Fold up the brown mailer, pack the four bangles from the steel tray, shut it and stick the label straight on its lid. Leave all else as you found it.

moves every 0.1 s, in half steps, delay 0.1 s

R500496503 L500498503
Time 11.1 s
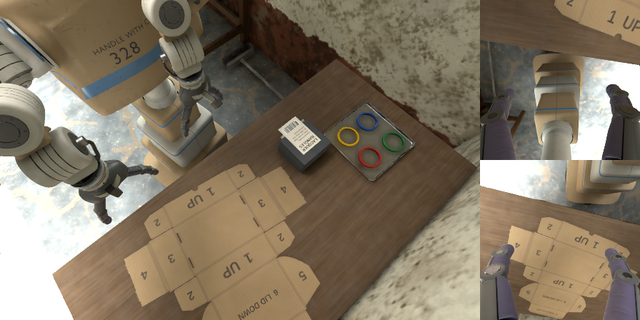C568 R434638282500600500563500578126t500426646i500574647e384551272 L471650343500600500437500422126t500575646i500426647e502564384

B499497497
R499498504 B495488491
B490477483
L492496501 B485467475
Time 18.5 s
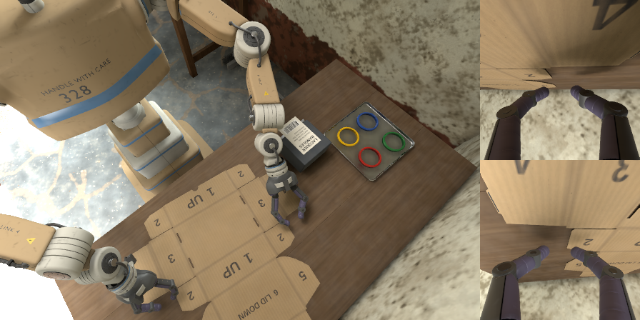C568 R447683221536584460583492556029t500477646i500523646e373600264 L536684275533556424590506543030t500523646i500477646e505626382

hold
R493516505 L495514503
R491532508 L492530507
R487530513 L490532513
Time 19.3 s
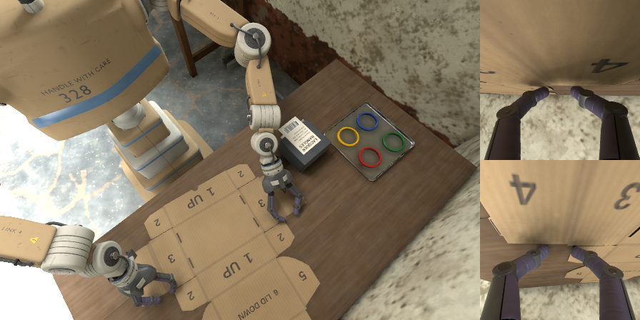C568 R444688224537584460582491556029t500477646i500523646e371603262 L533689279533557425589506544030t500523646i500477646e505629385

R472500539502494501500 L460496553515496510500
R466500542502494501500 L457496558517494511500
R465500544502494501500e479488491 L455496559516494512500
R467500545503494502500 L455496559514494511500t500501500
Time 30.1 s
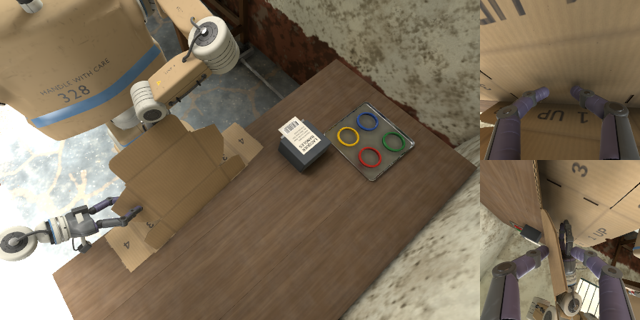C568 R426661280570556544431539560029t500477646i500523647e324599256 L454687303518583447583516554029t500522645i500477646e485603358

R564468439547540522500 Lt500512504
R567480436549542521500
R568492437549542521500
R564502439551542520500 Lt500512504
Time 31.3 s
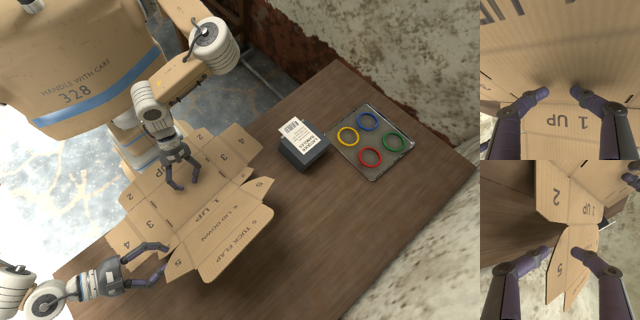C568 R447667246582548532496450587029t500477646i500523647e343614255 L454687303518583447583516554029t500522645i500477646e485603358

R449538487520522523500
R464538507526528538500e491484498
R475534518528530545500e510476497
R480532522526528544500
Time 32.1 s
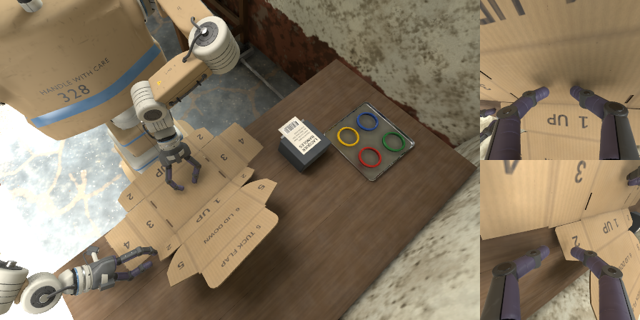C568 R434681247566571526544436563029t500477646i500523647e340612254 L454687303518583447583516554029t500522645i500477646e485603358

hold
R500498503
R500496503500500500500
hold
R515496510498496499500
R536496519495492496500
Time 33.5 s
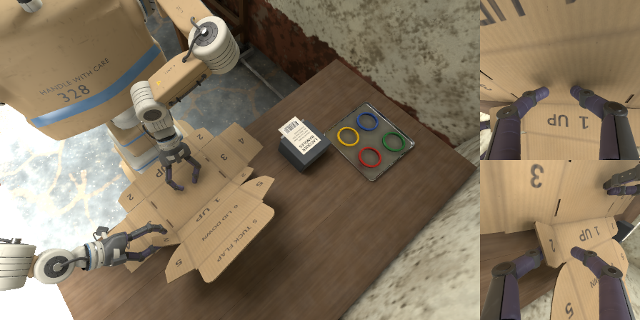C568 R441673262566571526538440570031t500475646i500523647e342608254 L454687303518583447583516554029t500523646i500477646e485603358

R527478560498502503500t500502500e527486501
R540484555e543494504 Lt500511503
R552496541498500503500t500503499e557498509
R559506532498500503500e563502514
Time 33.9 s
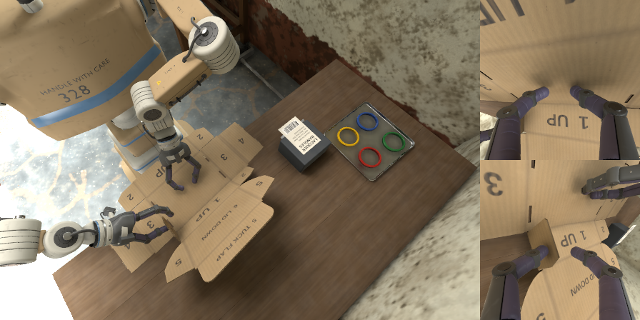C568 R449671273565572524539441571031t500476646i500523647e350606255 L455687303518583447583516554029t500522646i500477646e485603358

R559518519498502503500t500503499e567510515
R559528509e567514518
R548532500497502500500
R534524496497502500500 Lt500511503
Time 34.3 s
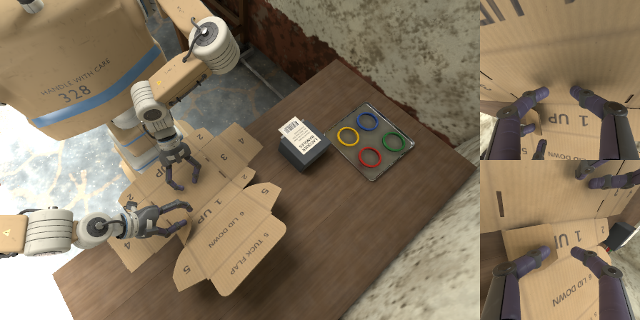C568 R460676275563574523541443571028t500478646i500523647e362609259 L455687303518583447583516554029t500522645i500477646e485603358

R518516497
Rt500499500
hold
Rt500498501
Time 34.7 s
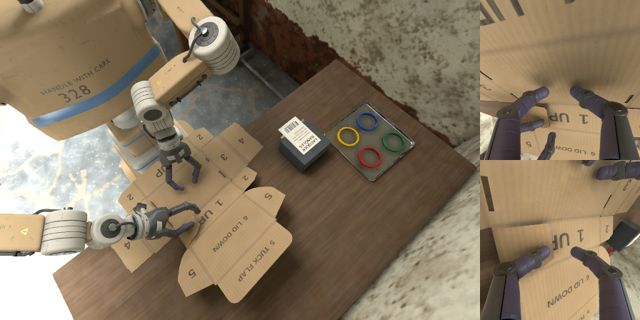C568 R463678274563574522542444571028t500478645i500523647e365610260 L455687303518583447583516554029t500522645i500477646e485603358

hold
Rt500498501
hold
Rt500498500
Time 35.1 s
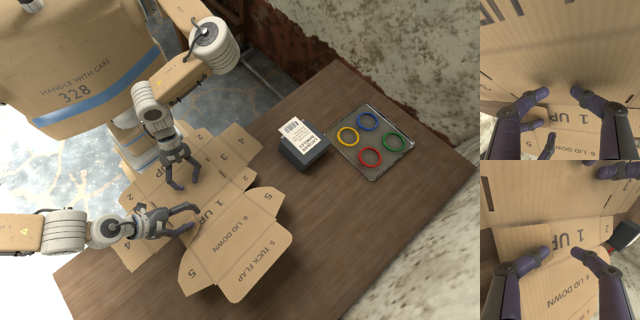C568 R463678274564574522542444571029t500477646i500523647e365610259 L455687303518583447583516554029t500522645i500477646e485603358

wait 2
R479482504
R451460507501498498500
R426454497502498497500
R417464482505498497500
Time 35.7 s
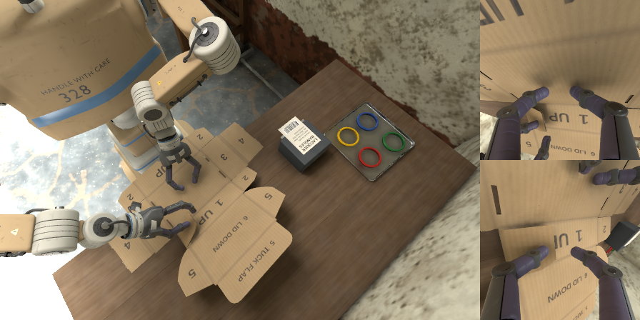C568 R458675274564574522541443571030t500476646i500523647e360608258 L455687303518583447583516554029t500522645i500477646e485603358

R416478474502500504500 L502508501501498506500
R422484476498502516500t500501500 L504500501504494508500
R424490506495504529500 L511486496507490511500
R422500543490508541500e506446505 L518474494508486512500
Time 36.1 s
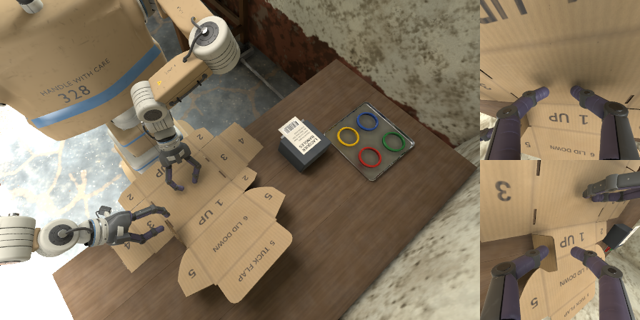C568 R441670270562575522543444571030t500476646i500523647e344604254 L455687303518584448582517555031t500524646i500477646e485603358

R422508568488510547500 L523472487510488513500t500503501
R423512577487510548500 L526478480513494513500t500494498
R436520580486508543500 L530484472513500513500t500492498
R451530587486506537500 L531488468512500514500t500493498
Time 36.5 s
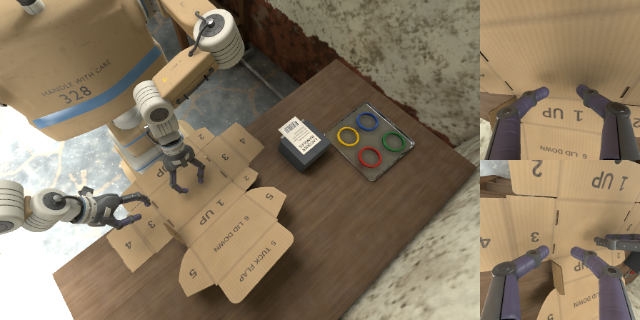C568 R425672281539591513561464570029t500477646i500523647e348595256 L459683300514589457576518563037t500530648i500477646e488600360

R465540595487504533500 L528490474508500512500
R474542600488502531500 L521492481507500508500e497496498
R480536589490502525500 L512494492505500504500e495496496
R486526568493502518500 L504496498e497498498
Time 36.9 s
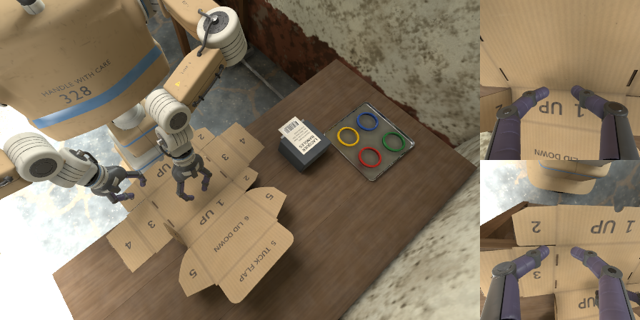C568 R417679298516599503570486570029t500477646i500523647e368592263 L465682294507593463574520564030t500524646i500477646e489600361

R490516541497502510500 Le498502499
R495506516499500504500
hold
hold
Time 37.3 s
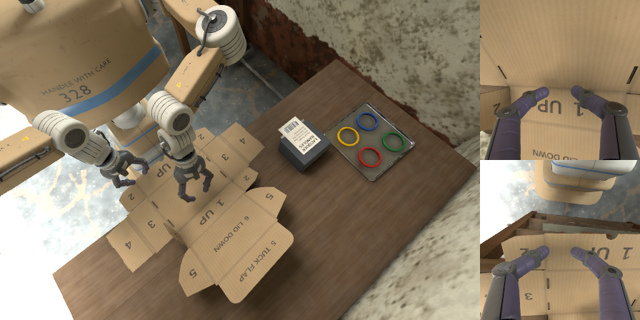C568 R415684307508600500571495570029t500477646i500523647e380593270 L465682293506593464574520564030t500524646i500477646e488599361

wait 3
R500498503
hold
R500498503
hold
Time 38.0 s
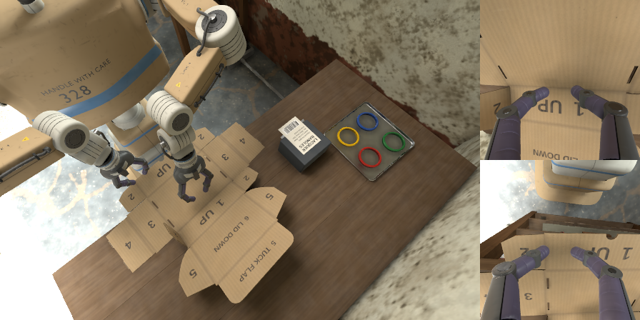C568 R415684307508600500571494570029t500477646i500523647e380593270 L465681293507593464574520564030t500524646i500477646e488599361

hold
B498499502
B491493510
B481484521
B474478528
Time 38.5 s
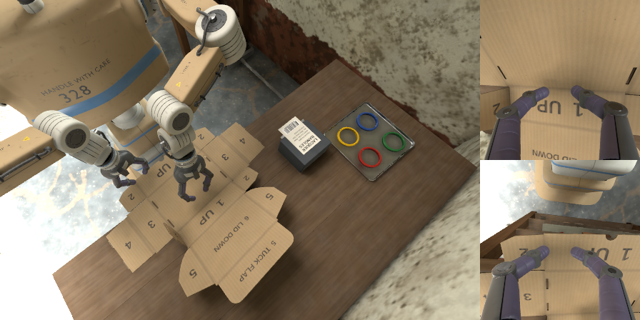C568 R414684308507600500570495571029t500477646i500523647e378593271 L465682295507593464573520566030t500524646i500477646e484599364

B476480526
B485488516
hold
L510502500500500503500
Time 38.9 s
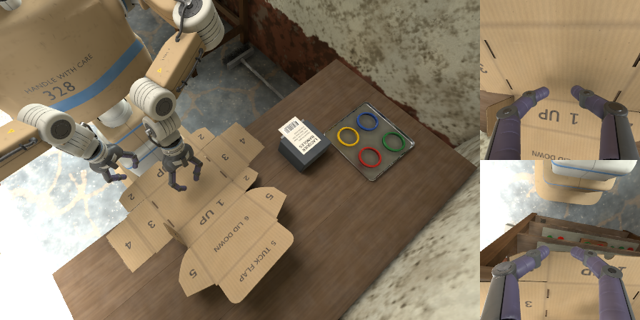C568 R406683312508600501565494575029t500477646i500523647e375593272 L457681302510593465569519570030t500524646i500477646e476599371

hold
L495494503
hold
hold
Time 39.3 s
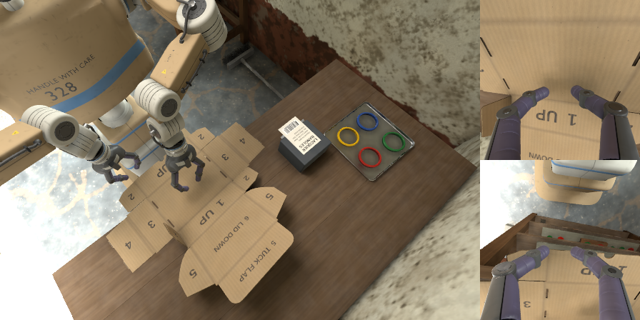C568 R408684312508600501566494575029t500477646i500523647e375593272 L459681302509593465569520570030t500524646i500477646e477599371

hold
R502508504494502495500 L509500492502502501500
R504520508487504490500e526498526 L517504482505506504500
R507536513478508485500e550496553 L528510471507510508500
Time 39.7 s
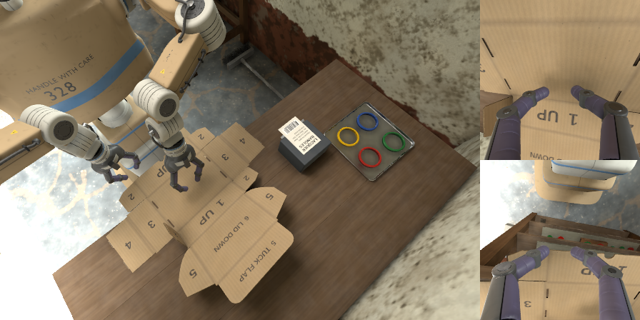C568 R408685312510599498566495575029t500477646i500523647e378593274 L460682300508594465570520569030t500524646i500477646e476599370

R510544516474510482500e563502571 L533516465508510509500
R512548514474510482500e564514580 L527522473507508508500
R512548507477508481500e556526578 L515526484503504505500
R514544498486504489500 L505522494
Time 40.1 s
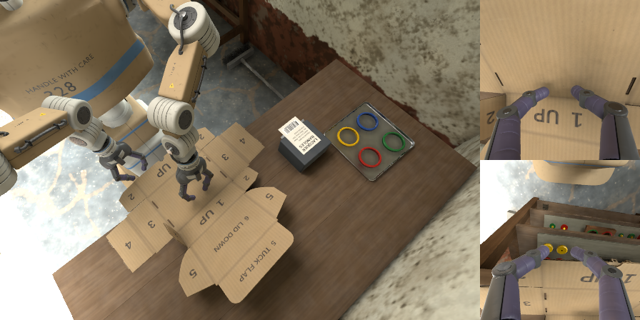C568 R410693314519597482570499571029t500477646i500523647e388594286 L465685295501595470572520566030t500524646i500477646e472602367

R513536490494502495500 L501516498500500500500
R507510491 L497514500t500502501
R501484496 Lt500504502
R500466500502500501500
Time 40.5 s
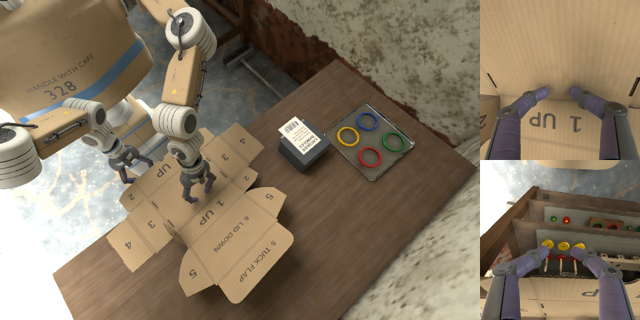C568 R413700313524594475571500570029t500477646i500523647e392598291 L466687294500596471573520566027t500520644i500477646e471604365

R497460500 Lt500506503
R500454497503500502500
R505448494505500504500 L496512499t500507504
R514446486505500504500i500500499 Lt500508504
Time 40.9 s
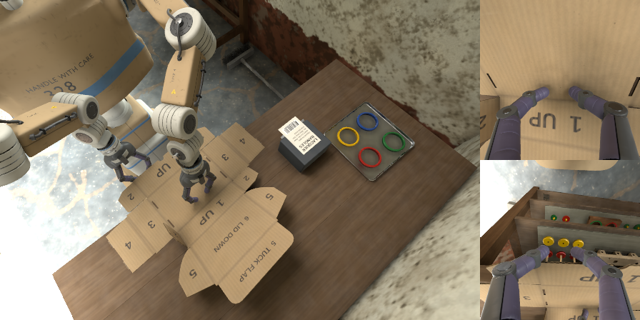C568 R413693313523595477571500570029t500477646i500523647e390593289 L466687294500596471573519566027t500520644i500477646e471604365

R523442477505500504500
R531444471506500505500 Lt500509504
R539450464506500505500i500504501 Lt500510503
R545460459508500506500i500505501e473476479 Lt500510503
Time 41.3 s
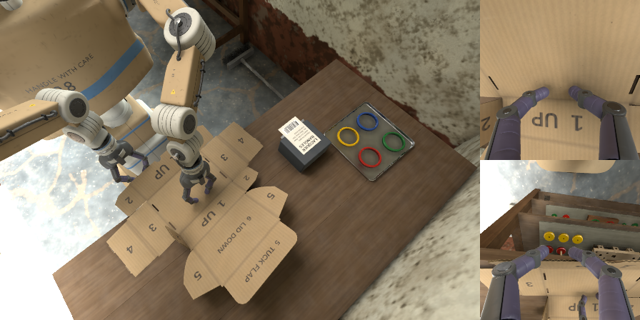C568 R417681308519596481571500570026t500476646i500519645e382584282 L466687293501596471573519566027t500520645i500477646e470604365

R549470455506502505500 Lt500511503
R550484450503502505500i500506502 Lt500511503
R550496450502502504500i500506502 Lt500512503
R547506453
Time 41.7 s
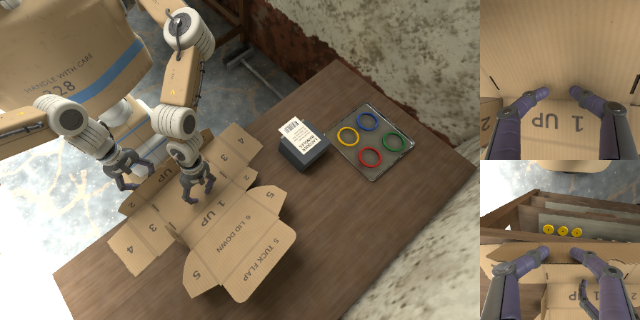C568 R425676300516598485571500571029t500477646i500522646e379582280 L466687293501596471573519566028t500521645i500477646e470604365

R544516458
R535520466 Lt500513504
R524520476
R513512487 Lt500514504
